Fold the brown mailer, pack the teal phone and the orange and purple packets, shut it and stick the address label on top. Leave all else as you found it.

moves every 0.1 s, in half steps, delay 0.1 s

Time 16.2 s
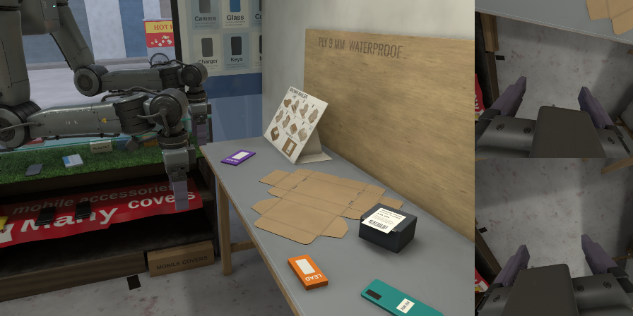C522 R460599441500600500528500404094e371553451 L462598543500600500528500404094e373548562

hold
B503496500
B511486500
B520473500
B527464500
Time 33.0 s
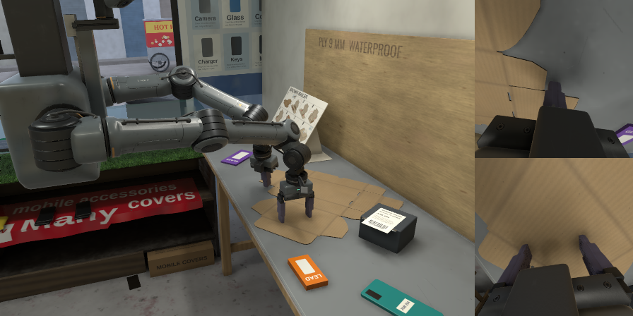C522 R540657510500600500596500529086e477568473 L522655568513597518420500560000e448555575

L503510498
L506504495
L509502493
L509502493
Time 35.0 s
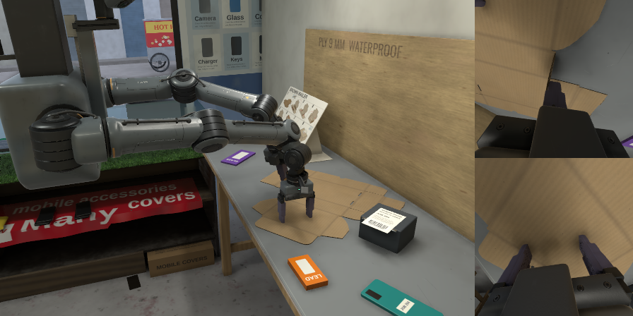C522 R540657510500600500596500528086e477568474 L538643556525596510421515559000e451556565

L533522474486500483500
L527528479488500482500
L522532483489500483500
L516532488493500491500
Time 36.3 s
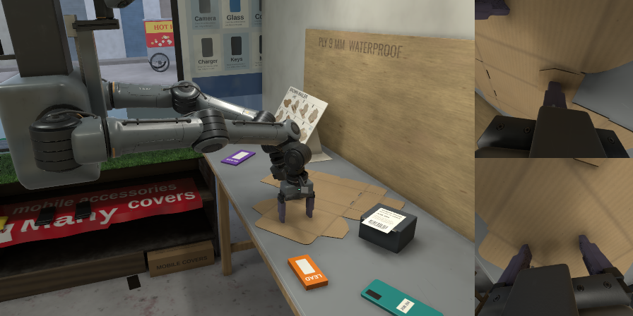C522 R540657510500600500596500528086e477568474 L547654549540592499425534556000e450566566

L475458517507500509500
L464454526513500520500
L458462528517500525500
L458470531519500524500
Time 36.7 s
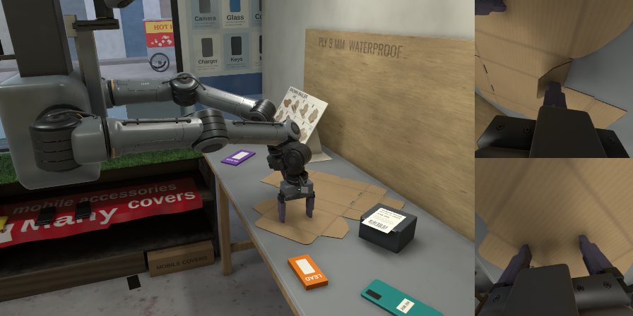C522 R540657510500600500596500528086e477568474 L541645553531595505422523558000e450559568

L465464523516500520500
L477454516514500517500
L488468507509500511500
L496488501e504512479
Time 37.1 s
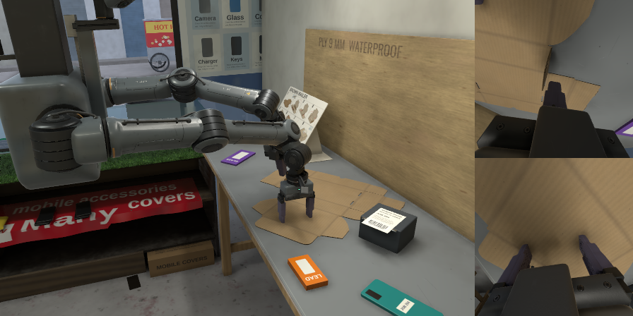C522 R540657510500600500596500528086e477568474 L535637558518597515420506560000e451554561

Le502528486
Le500526487
Le500522487
Le500518487
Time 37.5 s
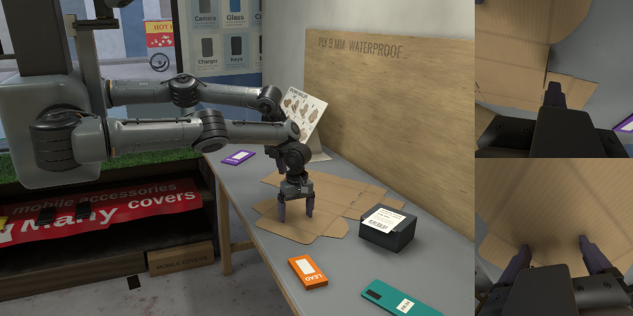C522 R540657510500600500596500528086e477568474 L535636558517597516420504560000e451558557

Le500514487
hold
Le498508491
hold
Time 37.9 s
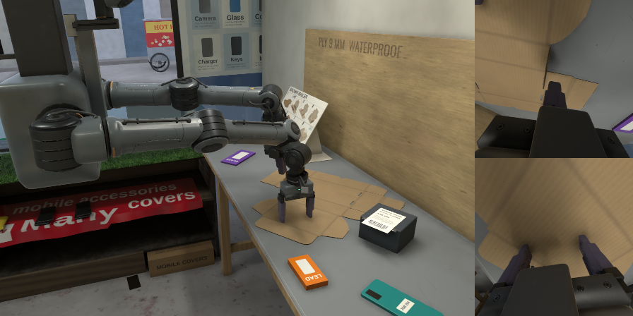C522 R540657510500600500596500528086e477568474 L535636558517597516420504560000e452561555

hold
Re500506500 Le499508506
Le500512513
Le498516520
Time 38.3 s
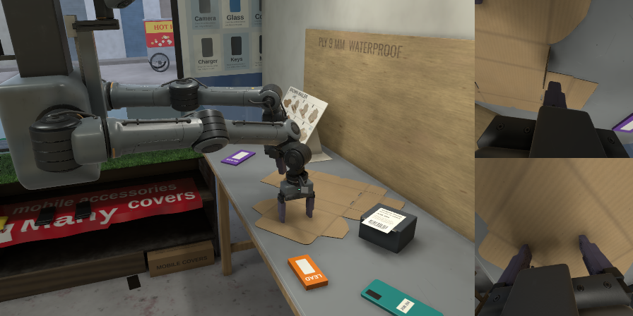C522 R540657510500600500596500528086e477568474 L535636558518597516420505560000e452562554

hold
Le497520525
Le498524527
Le496522521
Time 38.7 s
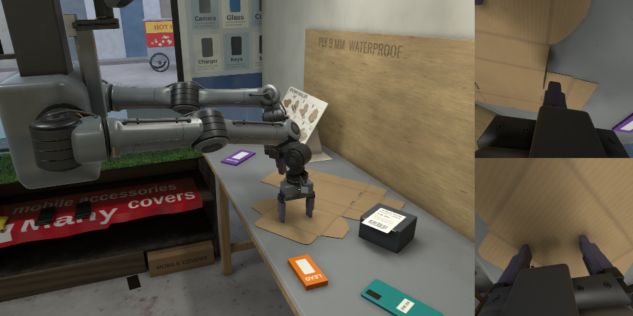C522 R540657510500600500596500528086e476568474 L535637558517597516420504560000e451565558

Le495524517
Le496526514
Le494530512
Le494534512
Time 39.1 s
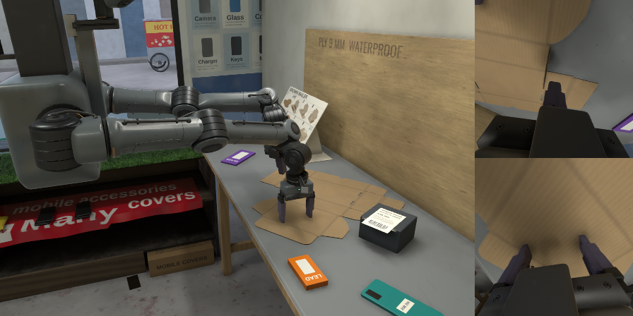C522 R540657510500600500596500528086e477568474 L535637558517597516420504560000e450570562

Le493536508
Le492538503
L505500496501500502536e495526494
L519502485505500503500e505488473
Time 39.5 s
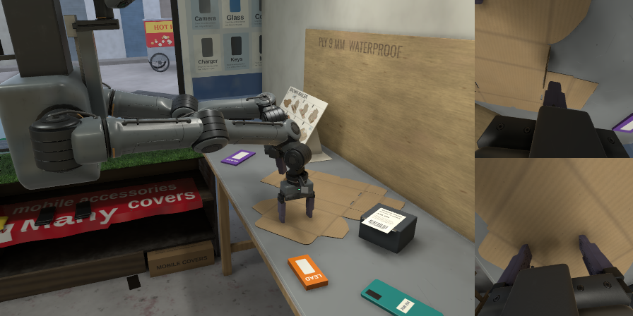C522 R540657510500600500596500528086e477568474 L535637558517597516420504560000e449578564

L522502480507500505500
L513500487
L503500498
L501500502502500499500
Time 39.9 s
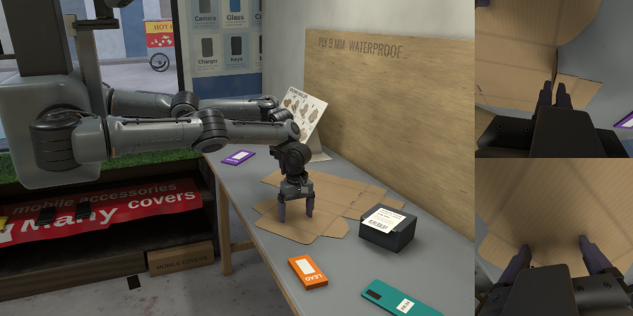C522 R540657510500600500596500528086e476568474 L539637555514597519420500560019e450574558

L500500500
hold
hold
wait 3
L496502501
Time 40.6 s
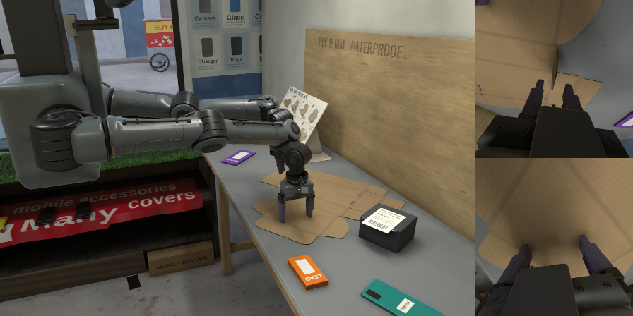C522 R540657510500600500596500528086e477568474 L539637555515597520420500560036e450574558

hold
hold
hold
R497496500500500500460 L499510498503500498500
R496476498500500500460 L502522499506500495500
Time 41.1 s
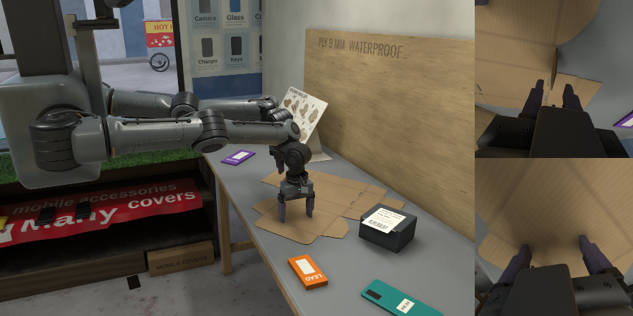C522 R540657510500600500596500528086e477568474 L539637555515597520420500560036e450574559

R496440495500500500460 L502538499509500493500
R496418485 L504544499513500490500
R482422461500504500500 L505538496511502491500
R466438438500508500460e537434369 L502528496508502494464
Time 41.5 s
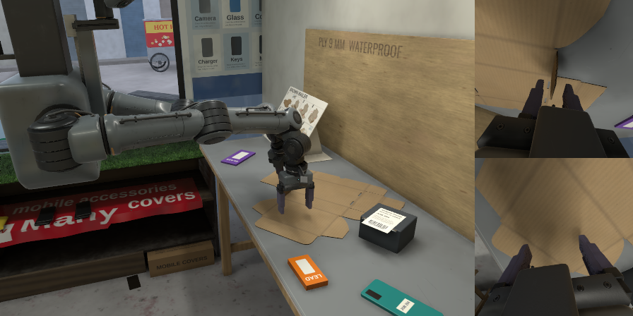C522 R539646509500600500596500528079e480559467 L539644555520594526420500560036e448582559

R458450424500510500460e521430369
R451464419501510502460e507432383 L500504500
R449472416500510503464e497452387
R450472414500510503500e491466395 L498500501
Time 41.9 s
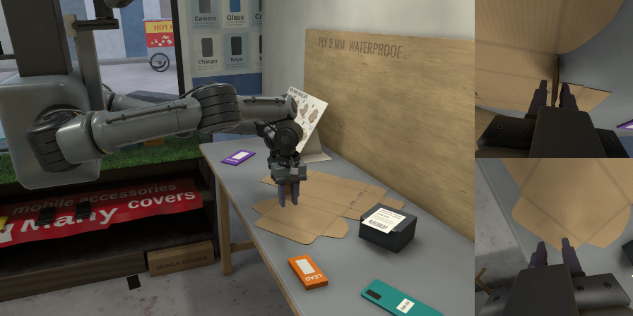C522 R531634493501600500598499522022e485544439 L539647555523593529421500561018e447585560

R451474416500510503500e481458405 L487500503
R454474422500510503500e477464413 L476500509
R464480442501508502500e481482434 L473500514
R477488462500506500500 L476500514
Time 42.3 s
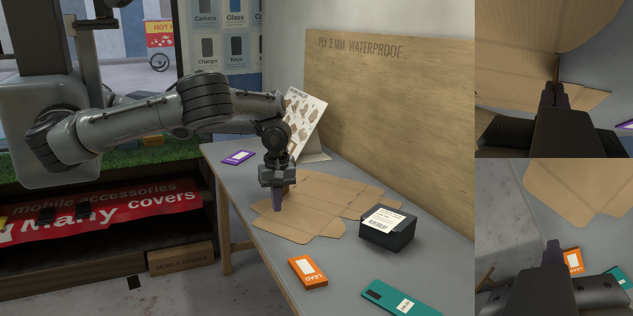C522 R520628476501600500599499514000e482536417 L537647555523593529421500561006e446588562

R489496480 L483500508
hold
hold
hold
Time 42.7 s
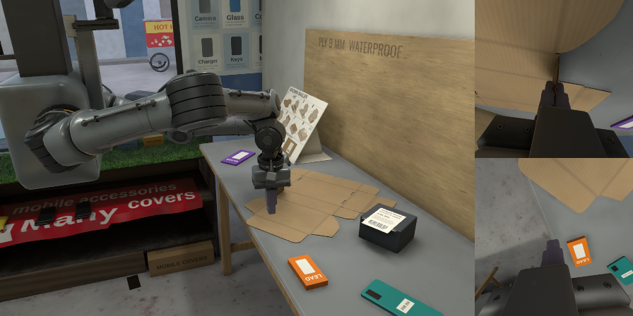C522 R517626470501600500599499512000e479535411 L533647557523593529421500561006e444592564

R500500500
hold
hold
L503498500
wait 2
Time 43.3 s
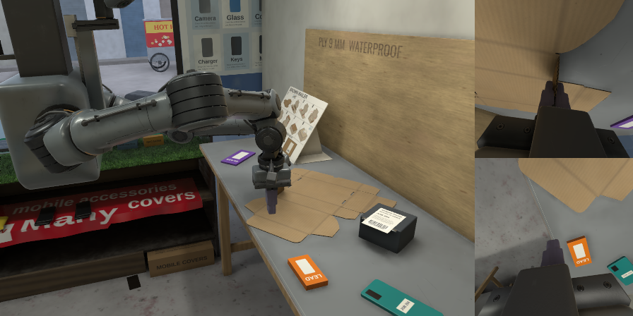C522 R517626470500600500599500512000e480535411 L533647557523593529421500561006e445592564

hold
hold
Le506482501
Le513464500
Le514458499
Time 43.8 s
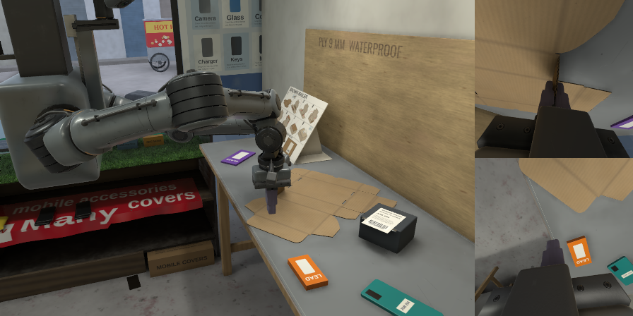C522 R517626470500600500599500512000e480534411 L533647557523593529421500561006e445590564

L500500500e513460497
Le511462494
Le509466493
Le508472494
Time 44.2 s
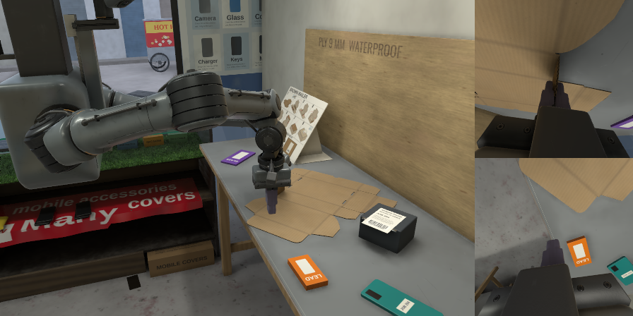C522 R517626470501600500599499512000e480534411 L534647557523593530421500561006e448581564

Le507474492
Le507470489
Le507470489
Le505476491
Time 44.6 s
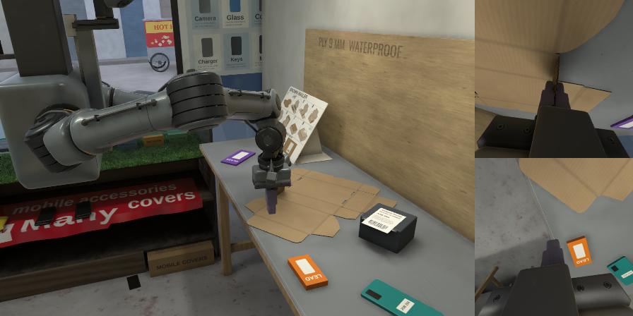C522 R517626470501600500599499512000e480534411 L534647557523593529421500561006e450575562

Le504480492
Le504480492
Le504480492
Le504478492
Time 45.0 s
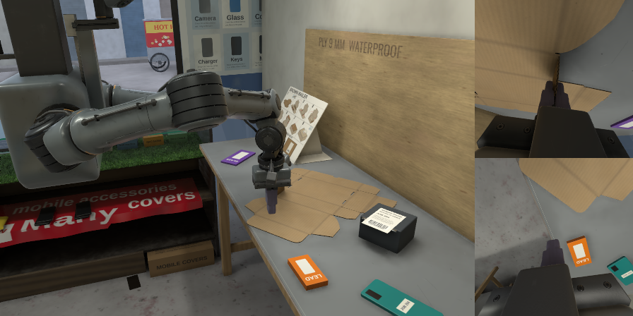C522 R517626470501600500599499512000e480534411 L534647557523593529420500561006e451570561

Le502476496
Le505476493
hold
hold
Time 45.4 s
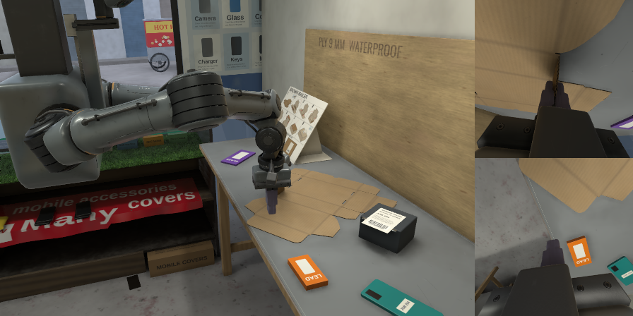C522 R517627470500600500599500512000e480535411 L534647557523593529420500561006e451565559

hold
L489500496500492500500
L477500490500482500500
L466500483500470500500
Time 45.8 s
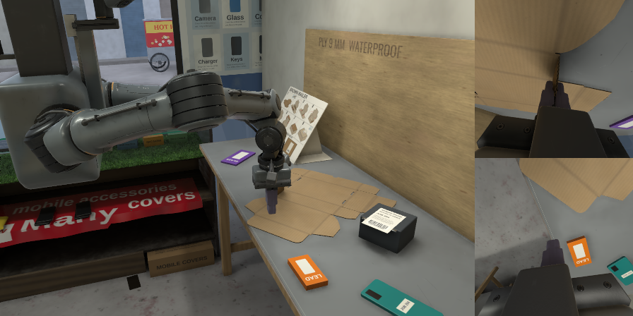C522 R517626470501600500599499512000e480534411 L533647557522593530419500559006e451565559

L457500475500460500500
L456500466500456500500e505498461
L458500467501458502500e503486452
L469500474501466502500e501486456
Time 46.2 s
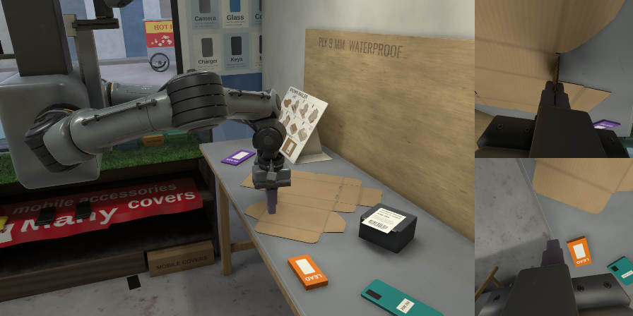C522 R517626470500600500599500512000e480534411 L524647552513593535406501534006e451565556

L478500482501476502500e500490472
Re501496502 L487500490500488500500e500494484
L494500499500496500514
hold
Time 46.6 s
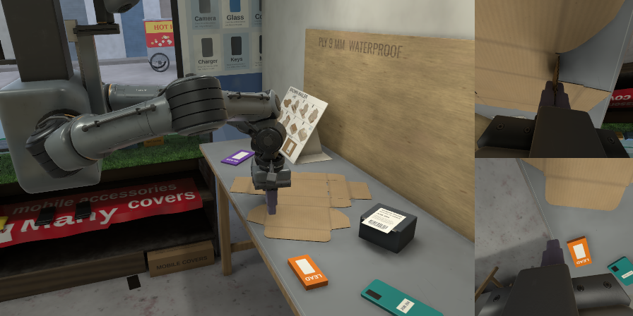C522 R517627470500600500599500512000e479535411 L519647547506593537401500516006e452562549

L500502500
hold
hold
hold
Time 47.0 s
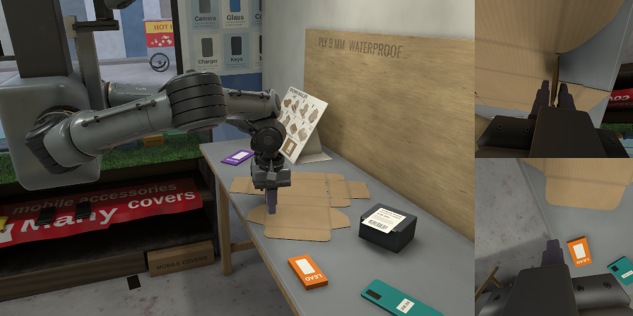C522 R517627470500600500599500512000e479535411 L519647547506593537401500515020e452562549

L500500500498500501500
L500502500487500503500
L500502500472500504500e500480551
L501500504455500508500e497470574
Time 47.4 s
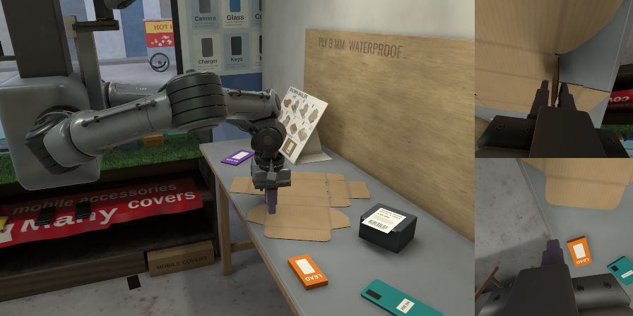C522 R517626470500600500599500512000e479535411 L519647547505594533401500516020e452562551

L501498502441500509500e492476590
L500500500432500511500
L500498500432502511500
L500500500445502508500
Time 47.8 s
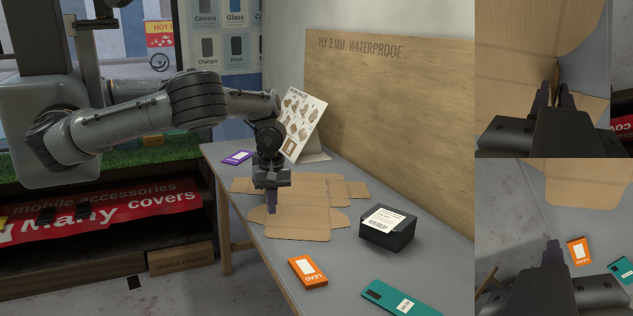C522 R517626470501600500599499512000e479534411 L519647547499600493401500515020e450558568

L500500500464500506480
L500500500481500502500
hold
hold
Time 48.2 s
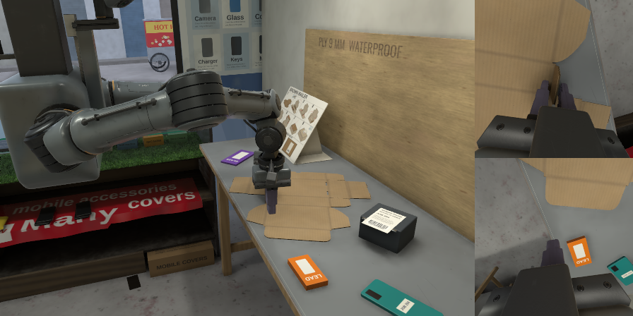C522 R517626470501600500599499512000e479534411 L519647547494593465401500516020e449563571

hold
hold
hold
hold
L499500498500498500500
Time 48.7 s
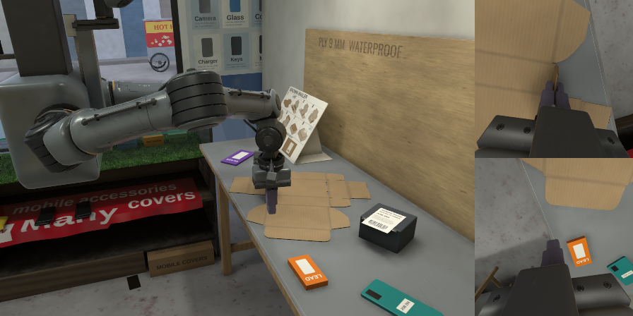C522 R517626470501600500599499512000e480534411 L519647547494593464401500516006e449563571

L491502489501490502500
L484502477501480502500
L475502461500466500500e472510584
L469502448498454501500
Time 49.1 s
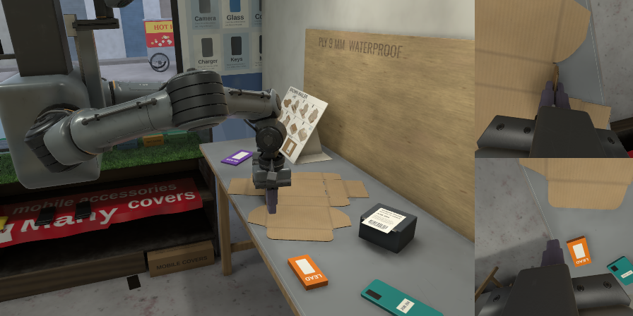C522 R517626470501600500599499512000e480534411 L518647545497594465400500509006e448563578

L474500441497450500500
L481500441499450498500
L491500443499450498500
L499500450498450501500
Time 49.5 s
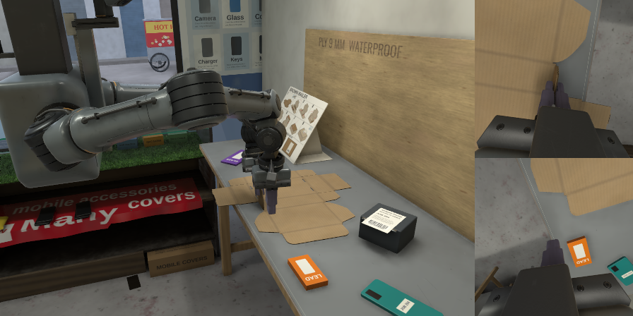C522 R517627470500600500599500512000e480534411 L512647533510594466404500472006e442569591

L510500454497450502500
L519500457494448505500
L527500463492448509500
L535500470490450510500
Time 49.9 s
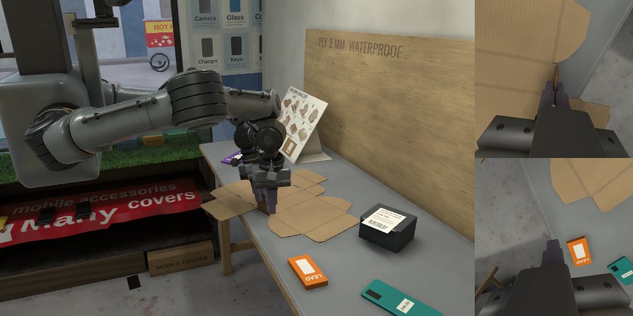C522 R517626470500600500599500512000e480534411 L514647523521593471422498437006e442573588

L540500476489450509500
L542500482488448507500
L544502488485448507500
L546502494484450505500e509506475
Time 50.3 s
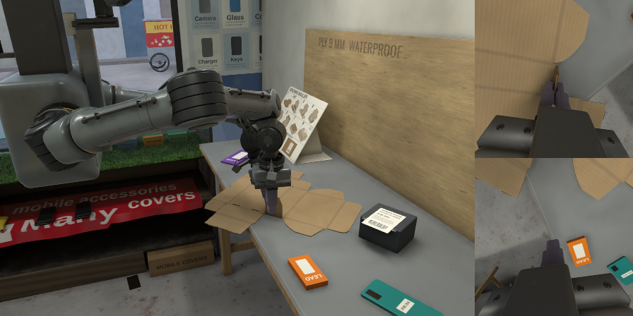C522 R517626470501600500599499512000e480534411 L522647517525593472453486413006e445576579

L547500498485450504500
L547500501486450501500
L544502504484450500500
L542502508484450500500
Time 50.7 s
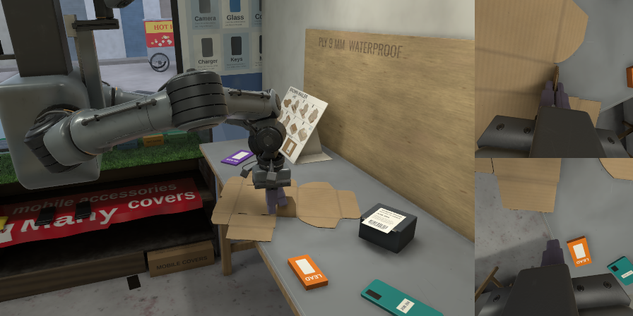C522 R517626470501600500599499512000e479534411 L533647517533590472490474404006e447578573

L543502509489452499500
L541500506490454497500
L531500491494468499500
L519502479497484500500
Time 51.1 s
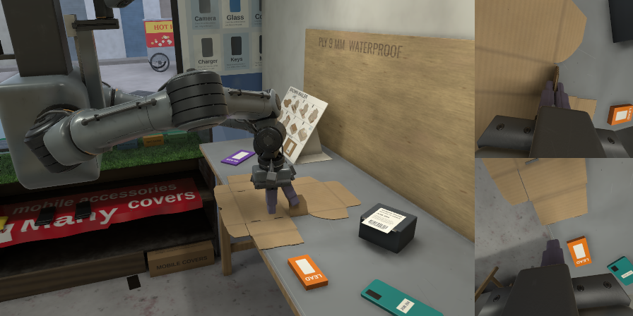C522 R517626470501600500599499512000e479534411 L542648518543587478525465410006e447581569

hold
L502502496500498500530
hold
L500500500
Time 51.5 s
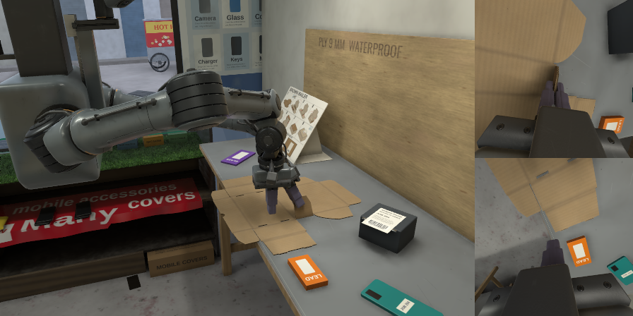C522 R517626470501600500599499512000e479534411 L545648515545587480532464412006e448580564

hold
hold
hold
hold
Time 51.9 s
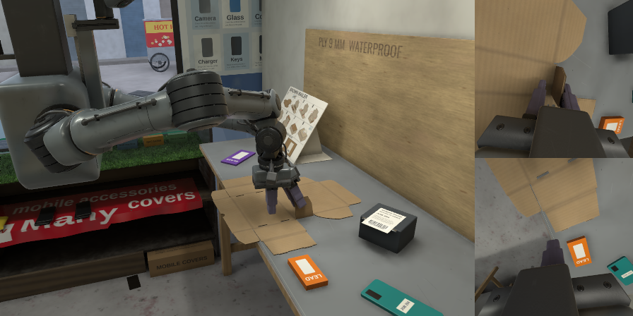C522 R517626470500600500599500512000e479534411 L545648515545587481532464412036e448580564

hold
R497502502 L500498500
R486506511500498500500 L498486501506500501500
R471514525500496500500 L497472505511502504500
R451526544500492500500 L488458517519512511500
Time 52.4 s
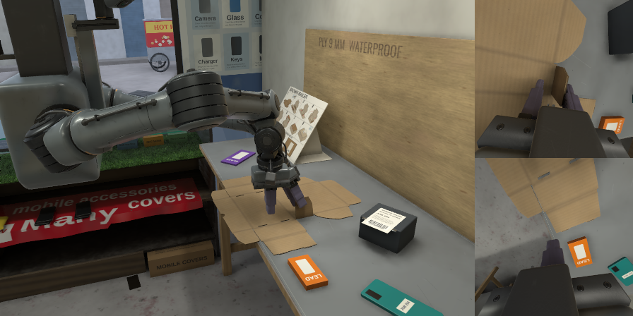C522 R516627471500600500599500512000e480534411 L545647516545588482532465412036e449579564

R432534559500490503500 L476454534525524516540
R424538565500488503500 L461476554526542520540
R421538568500488500500 L448504569523556525540
R420540566500488500500 L443516576521562527540
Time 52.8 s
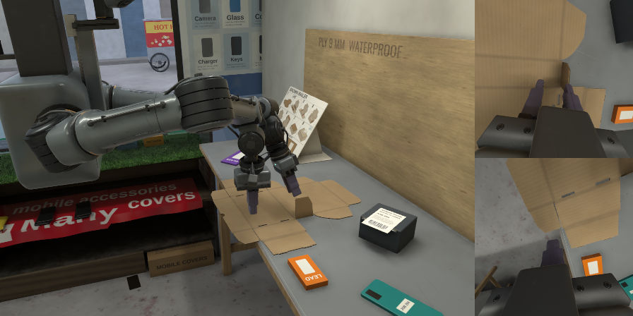C522 R503634483500600500598500519000e482538418 L540639522533594490516484403036e451570560

R424542565501490502500e512518560 L443516573518564526540
R436556558500492500500 L443520570518562526539
R447566549500494500500 L445526566519558524500e504488476
R465560536 L460548547514540517500e504504476
